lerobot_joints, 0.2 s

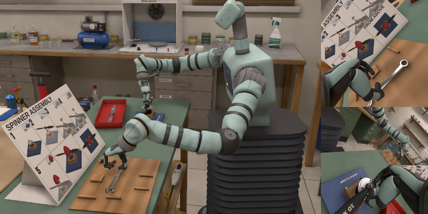R joints 70 45 -45 97 122 -90 -10, 497 -65 87, 0 0 -100, -9 100 0, 12, tips 14 21 90, 14 57 92, 5 36 62. L joints 35 62 -3 79 90 -81 14, 587 464 45, 1 0 -100, -98 20 -1, 14, tips 14 -21 90, 14 -58 92, 5 -37 62. Torso joints 199. Base. Camera 416 1499 683, 1 -93 -36, -100 -1 -1
{"right_j1.pos": 70.0, "right_j2.pos": 45.0, "right_j3.pos": -44.8, "right_j4.pos": 96.7, "right_j5.pos": 122.0, "right_j6.pos": -90.5, "right_j7.pos": -10.1, "right_grip.pos": 15, "right_thumb_x.pos": 13.7, "right_thumb_y.pos": 21.5, "right_thumb_z.pos": 90.0, "right_index_x.pos": 14.2, "right_index_y.pos": 56.5, "right_index_z.pos": 91.8, "right_middle_x.pos": 5.3, "right_middle_y.pos": 36.4, "right_middle_z.pos": 62.2, "left_j1.pos": 35.4, "left_j2.pos": 62.1, "left_j3.pos": -3.4, "left_j4.pos": 79.4, "left_j5.pos": 89.9, "left_j6.pos": -80.6, "left_j7.pos": 13.9, "left_grip.pos": 18, "left_thumb_x.pos": 13.9, "left_thumb_y.pos": -20.7, "left_thumb_z.pos": 90.2, "left_index_x.pos": 14.3, "left_index_y.pos": -58.5, "left_index_z.pos": 91.6, "left_middle_x.pos": 4.8, "left_middle_y.pos": -36.6, "left_middle_z.pos": 62.5, "t1.pos": 198.5, "forward.pos": 0.0, "left.pos": 0.0, "turn_left.pos": 0.0}

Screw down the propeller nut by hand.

{"right_j1.pos": 75.4, "right_j2.pos": 39.4, "right_j3.pos": -47.4, "right_j4.pos": 84.1, "right_j5.pos": 140.0, "right_j6.pos": -107.4, "right_j7.pos": -30.0, "right_grip.pos": 16, "right_thumb_x.pos": 13.7, "right_thumb_y.pos": 21.5, "right_thumb_z.pos": 90.0, "right_index_x.pos": 14.2, "right_index_y.pos": 56.4, "right_index_z.pos": 91.8, "right_middle_x.pos": 5.3, "right_middle_y.pos": 36.5, "right_middle_z.pos": 62.5, "left_j1.pos": 35.4, "left_j2.pos": 62.1, "left_j3.pos": -3.3, "left_j4.pos": 79.4, "left_j5.pos": 89.9, "left_j6.pos": -80.6, "left_j7.pos": 13.8, "left_grip.pos": 18, "left_thumb_x.pos": 14.1, "left_thumb_y.pos": -20.1, "left_thumb_z.pos": 90.3, "left_index_x.pos": 13.8, "left_index_y.pos": -58.4, "left_index_z.pos": 91.6, "left_middle_x.pos": 4.8, "left_middle_y.pos": -36.6, "left_middle_z.pos": 62.5, "t1.pos": 198.8, "forward.pos": 0.1, "left.pos": 0.0, "turn_left.pos": 0.0}
